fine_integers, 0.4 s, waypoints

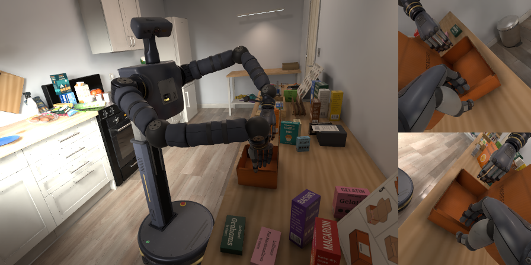R 617 -151 959, 0 0 -100, -20 98 0, 20, tips 15 29 124, 21 65 125, 4 64 125, -13 65 121, -27 67 109. L 568 91 962, 0 0 -100, -19 98 0, 21, tips 15 -29 125, 21 -65 126, 4 -65 125, -12 -65 122, -27 -67 109. Base. Camera 842 -834 1401, -52 77 -38, 85 52 -10
61659,-15089,95909,3116,-31244,-22,2016,1518,2918,12378,2104,6463,12512,411,6406,12474,-1265,6475,12108,-2721,6702,10901,56849,9060,96185,3062,-31256,-22,2096,1510,-2871,12489,2075,-6472,12569,398,-6462,12548,-1227,-6524,12177,-2736,-6706,10913,0,0,0

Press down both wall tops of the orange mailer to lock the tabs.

61859,-15091,95085,3181,-31238,-24,1997,1510,2907,12380,2101,6431,12513,413,6381,12474,-1264,6495,12114,-2715,6709,10898,56828,9031,95323,3134,-31251,-22,2056,1523,-2873,12493,2074,-6474,12571,395,-6526,12498,-1229,-6517,12179,-2742,-6773,10909,-6,1,2
